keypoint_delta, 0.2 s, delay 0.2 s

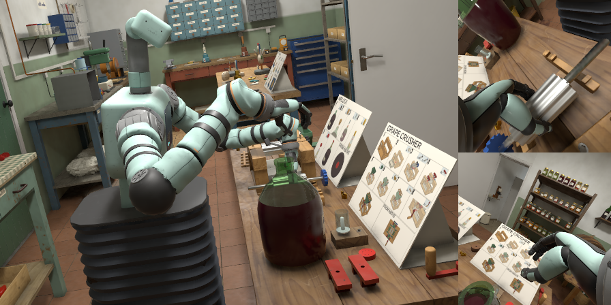R 126 287 1139, 29 86 42, 92 -37 12, 26, tips 13 20 105, 20 59 105, 5 58 106. L 137 600 1600, -2 95 31, -5 -31 95, 47, tips 13 -8 105, 20 -68 105, 5 -68 105. Base. Camera 1409, -4 27 96, 99 15 0

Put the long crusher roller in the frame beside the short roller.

R499500500t500500500 L500441500500504485498495513t503463490i498520496m500519495 B500500500
